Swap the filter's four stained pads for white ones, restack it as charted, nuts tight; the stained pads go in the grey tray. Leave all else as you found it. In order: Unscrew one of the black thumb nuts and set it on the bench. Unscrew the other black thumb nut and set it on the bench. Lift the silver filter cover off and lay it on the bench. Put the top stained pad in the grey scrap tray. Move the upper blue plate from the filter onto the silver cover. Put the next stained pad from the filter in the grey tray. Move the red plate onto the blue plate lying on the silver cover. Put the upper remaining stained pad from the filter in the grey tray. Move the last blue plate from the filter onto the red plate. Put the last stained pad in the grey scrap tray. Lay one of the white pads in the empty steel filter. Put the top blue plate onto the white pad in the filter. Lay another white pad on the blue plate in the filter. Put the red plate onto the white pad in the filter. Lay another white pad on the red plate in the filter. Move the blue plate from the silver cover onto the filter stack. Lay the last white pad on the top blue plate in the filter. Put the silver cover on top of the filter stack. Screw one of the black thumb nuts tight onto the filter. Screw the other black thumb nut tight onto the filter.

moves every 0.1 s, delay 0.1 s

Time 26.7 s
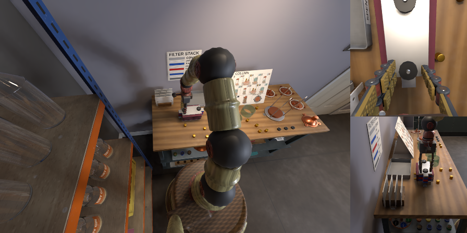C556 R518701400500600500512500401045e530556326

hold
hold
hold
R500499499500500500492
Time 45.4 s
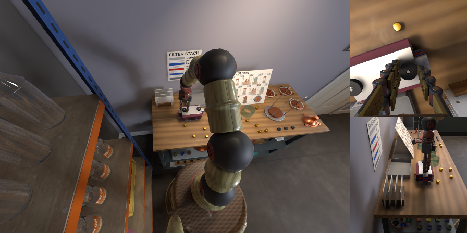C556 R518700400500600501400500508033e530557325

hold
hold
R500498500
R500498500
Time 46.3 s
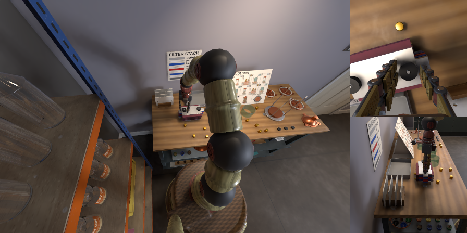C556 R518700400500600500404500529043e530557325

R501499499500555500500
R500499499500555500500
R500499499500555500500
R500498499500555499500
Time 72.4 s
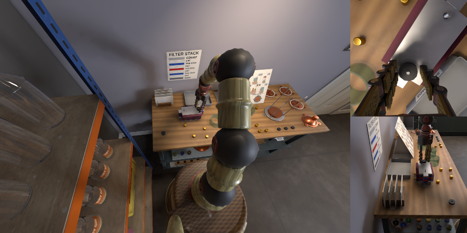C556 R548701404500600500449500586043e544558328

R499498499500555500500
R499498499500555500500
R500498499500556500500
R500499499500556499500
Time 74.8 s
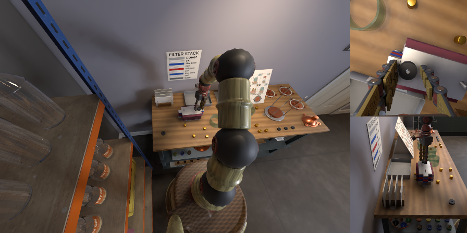C556 R548701404500600500404500474043e544558328

Re499499505
R499498499501502500500
R499498499501500500484
hold
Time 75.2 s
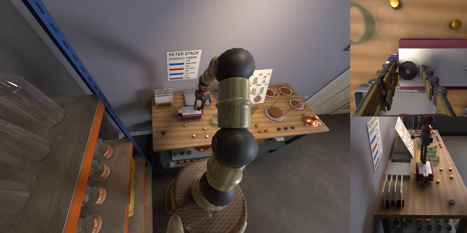C556 R548701404500600500401500484043e544558328

hold
hold
hold
hold
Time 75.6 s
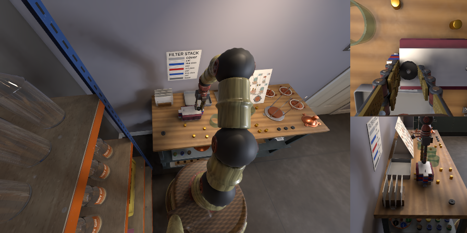C556 R548701404500600500401500483033e544558328

hold
R499498498500500500493
R499498498500496500500
R499498498500477500500
R499498498500456500500
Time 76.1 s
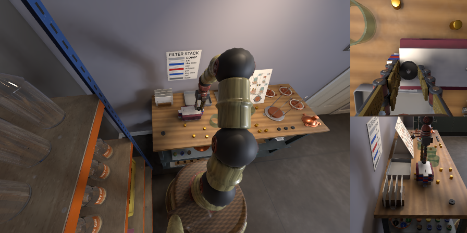C556 R548701404500600500403500477033e544558328

R499498498500446501504
R499498498500445501500
R499498498500445500500
R499498498500445500500
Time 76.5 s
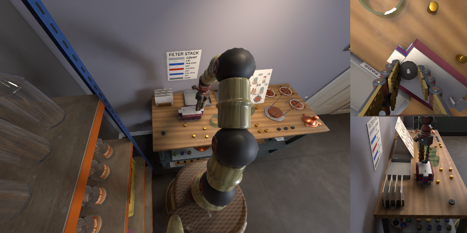C556 R548701404500600501448500415033e544558328

R499498499500445500500
R499498499500444500500
R499498499500444500500
R499498499500445500500
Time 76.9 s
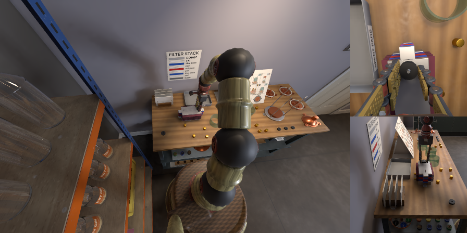C556 R548701404500600501529501404033e544558328

R499498499500445500500
R499498500500444500500
R499498500500444500500
R499498500500445500500
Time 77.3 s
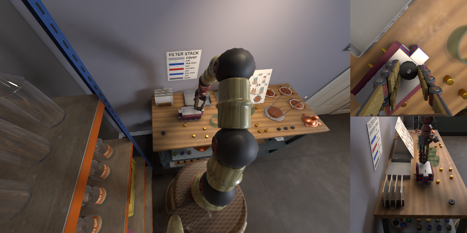C556 R548701404500600500590500457033e544558328

R499498500500445500500
R499498500500444501500
R498498500500444501500
R498498500500445501500
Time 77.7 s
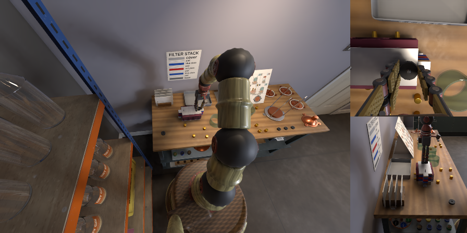C556 R548701404500600500592500538033e544558328

R498498500500445501500
R498498500500445501500
R498498500500444501500
R498498499500444501500
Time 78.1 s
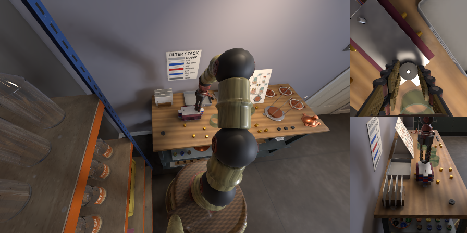C556 R548701404500600500534500594033e544558328

R497498499500445501500
R497498499500445500500
R497498499500445500500
R497498499500445501500
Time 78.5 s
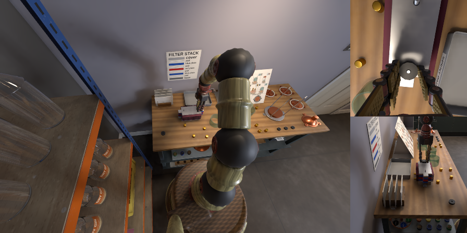C556 R548701404500600500454500589033e543558328

R498498498500444501500
R498498498500448501510
R498498498500468501500
R498498498500488501500
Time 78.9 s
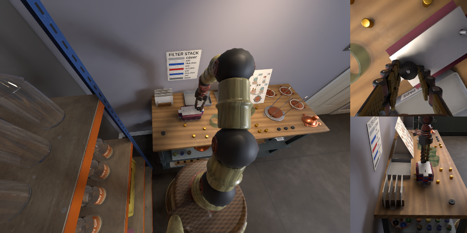C556 R548701404500600500405500531033e544558328

hold
hold
hold
hold
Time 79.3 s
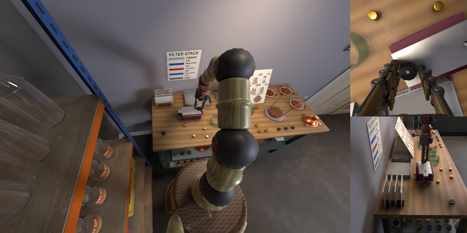C556 R548701404500600500404500527043e544558328

hold
hold
hold
hold
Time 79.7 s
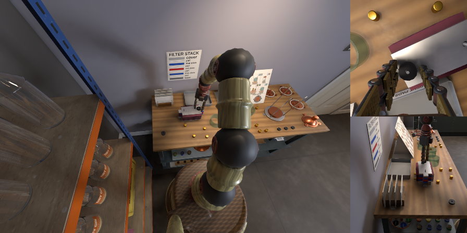C556 R548701404500600500404500527043e544558328

R499498499500523500500
R499498499500547499500
R500498499500555499500
R500498499500555500500
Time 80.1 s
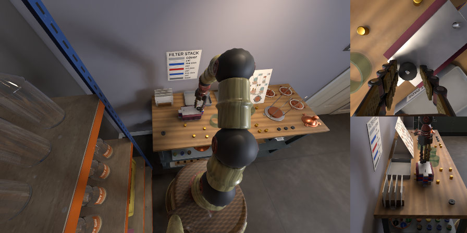C556 R548701404500600500432500573043e544558328

R500498499500555500500
R500499498500555499500
R499499498500556499500
R499498499500556500500
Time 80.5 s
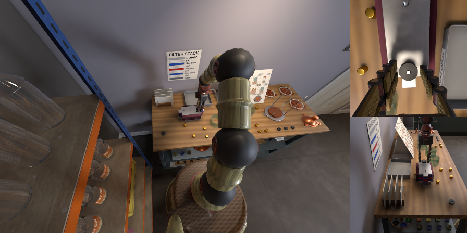C556 R548701404500600500509500600043e544558328

R499498499500555500500
R500498499500555500500
R500498499500555499500
R500498499500555499500
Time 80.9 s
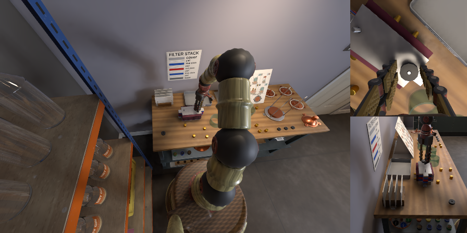C556 R548701404500600500580500561043e544558328

R499499498500555500500
R499499498500556500500
R500498499500556500500
R500498499500555500500
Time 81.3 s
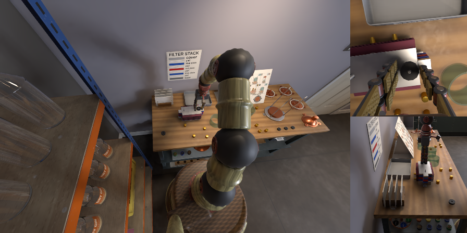C556 R548701404500600500598500481043e544558328

R500498499500555500500
R500498499500555499500
R500498499500555499500
R499498498500555500500
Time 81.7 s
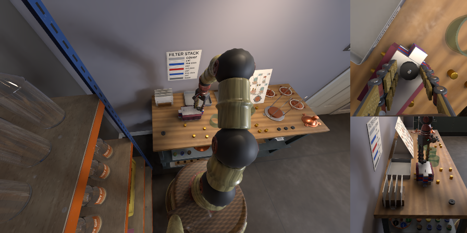C556 R548701404500600500553500415043e544558328

R499498498500556500500
R500498499500556500500
R500498499500555500500
R499499499500555499500
